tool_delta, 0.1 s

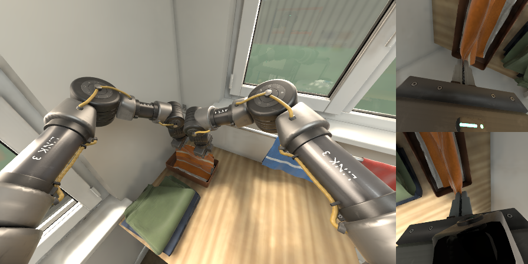R 43 524 474, 18 92 34, 43 -38 82, 3. L -85 531 541, 2 91 42, -42 39 -82, 2. Base. Head 3 39. Camera 744, 0 63 78, 100 0 0

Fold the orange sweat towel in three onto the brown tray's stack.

R501511520494500500501 L502489519506500499501
